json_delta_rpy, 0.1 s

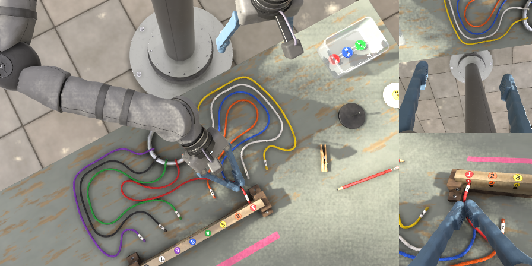R 676 83 38, 63 47 -62, 60 -80 0, 0. L 387 151 229, 0 0 -100, 3 -100 0, 124. Camera 647 -3 877, -13 2 -99, 16 99 0

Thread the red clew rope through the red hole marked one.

{"right": {"position": {"x": 1.6, "y": 0.6, "z": -1.0}}}
